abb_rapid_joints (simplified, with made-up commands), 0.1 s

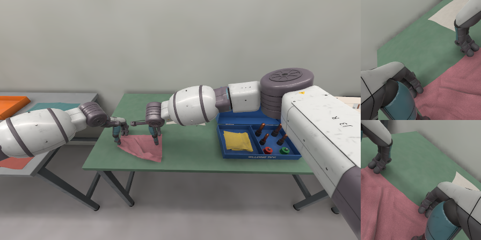R joints 108 14 -111 93 -124 63 -96, 692 138 27, -19 -3 -98, 97 15 -20, 55, tips 21 20 153, 30 96 154, 6 96 154. L joints 82 63 -77 103 55 -58 42, 695 338 27, -19 2 -98, -98 10 19, 56, tips 21 -20 153, 29 -96 154, 6 -96 154. Torso joints 480. Base. Head 0 44. Camera 196 -1 647, 72 0 -69, 0 -100 0
T_ROB_R: MoveAbsJ [108.1,13.9,-110.6,93.0,-123.8,63.1,-96.0], v10, fine, tool0;
T_ROB_R: g_MoveTo 55.3;
T_ROB_R: Set_thumb [21.2,20.4,153.0];
T_ROB_R: Set_index [29.7,95.9,154.4];
T_ROB_R: Set_middle [5.9,96.2,154.4];
T_ROB_L: MoveAbsJ [81.6,62.8,-76.8,103.4,55.4,-58.2,41.6], v10, fine, tool0;
T_ROB_L: g_MoveTo 55.8;
T_ROB_L: Set_thumb [21.0,-19.8,153.4];
T_ROB_L: Set_index [29.4,-96.4,154.2];
T_ROB_L: Set_middle [5.6,-95.7,154.2];
Set_torso [479.6];
Set_base [0.0,0.0,0.0];
Set_head [0.0,44.0];

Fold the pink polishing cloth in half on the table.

T_ROB_R: MoveAbsJ [107.8,13.5,-110.6,91.6,-123.0,62.7,-97.0], v60, fine, tool0;
T_ROB_R: g_MoveTo 58.2;
T_ROB_R: Set_thumb [21.1,20.1,153.8];
T_ROB_R: Set_index [29.8,100.2,154.4];
T_ROB_R: Set_middle [5.9,96.6,154.5];
T_ROB_L: MoveAbsJ [81.8,62.0,-76.8,102.0,55.9,-58.5,40.8], v60, fine, tool0;
T_ROB_L: g_MoveTo 58.2;
T_ROB_L: Set_thumb [20.9,-20.3,152.8];
T_ROB_L: Set_index [30.2,-102.2,155.2];
T_ROB_L: Set_middle [5.5,-95.8,154.2];
Set_base [0.0,0.1,0.0];
